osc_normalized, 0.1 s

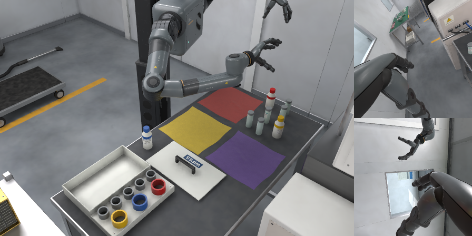R 546 -107 330, 80 45 -40, -18 81 55, 96, tips 17 -13 122, 29 106 123, 6 107 125, -18 107 121. L 478 267 359, -1 -1 -100, -100 0 1, 96, tips 17 13 122, 29 -106 123, 6 -107 125, -18 -107 121. Base. Camera 700 -1469 1039, -32 71 -63, 91 41 0

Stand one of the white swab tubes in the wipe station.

[0.051, -0.020, -0.006, 0.108, 0.127, -0.125, -1.00, 0.000, 0.000, 0.000, 0.000, 0.000, 0.000, 0.000, 0.000, 0.000, 0.000, 0.000, 0.000, 0.000, 0.000, 0.000, 0.000, 0.000, 0.000, -1.00, 0.000, 0.000, 0.000, 0.000, 0.000, 0.000, 0.000, 0.000, 0.000, 0.000, 0.000, 0.000, 0.000, 0.000, 0.000]
